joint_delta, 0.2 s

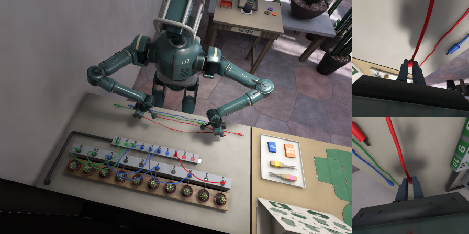R joints 99 31 -116 122 -96 97 8, 343 -198 878, 1 -49 -87, 99 -11 7, 13. L joints 105 63 -125 124 -111 93 -23, 363 364 878, 3 47 -88, -100 -5 -6, 13. Torso joints 367. Base. Camera 897 107 1919, -49 -4 -87, -18 98 6

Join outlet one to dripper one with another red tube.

R517538552479517456463487 L531556541449563453413487 B500500500
